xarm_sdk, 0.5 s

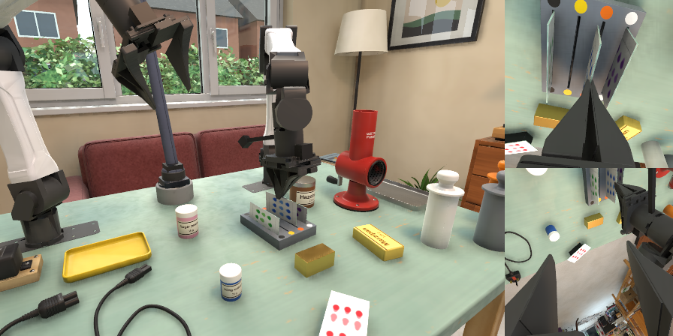R 213 -57 1055, 32 43 -84, -15 90 40, 75. L 292 137 840, 13 1 -99, -4 100 0, 0. Camera 732 -219 1072, -80 52 -29, 55 84 -1
right.set_servo_cartesian([213.2, -57.3, 1054.7, 154.3, 20.9, 179.8])
right.set_gripper_position(850)
left.set_servo_cartesian([291.7, 137.2, 840.0, 179.8, 7.6, -177.9])
left.set_gripper_position(4)

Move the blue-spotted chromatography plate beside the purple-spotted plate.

right.set_servo_cartesian([213.3, -57.3, 1054.6, 154.3, 20.9, 179.8])
left.set_servo_cartesian([288.1, 142.6, 844.9, 179.0, 8.9, -178.5])
left.set_gripper_position(0)
